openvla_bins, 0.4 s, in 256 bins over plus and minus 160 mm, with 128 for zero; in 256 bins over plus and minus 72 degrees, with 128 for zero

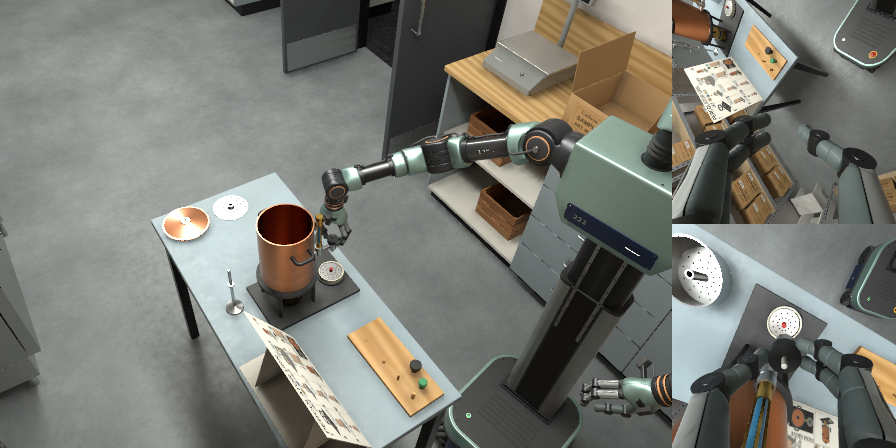R -10 43 1858, -3 68 73, 90 34 -28, 30, tips 0 -24 146, 12 21 146, -12 24 146. L 559 387 1247, -55 37 75, 77 57 28, 28, tips 0 23 145, 12 -22 147, -12 -22 146. Base. Camera 2363, 3 -69 -73

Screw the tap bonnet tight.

128 128 128 126 181 185 26 128 131 127 128 125 127 128 125 128 128 128 128 128 128 128 58 128 128 128 128 128 128 128 128 128 128 128 128
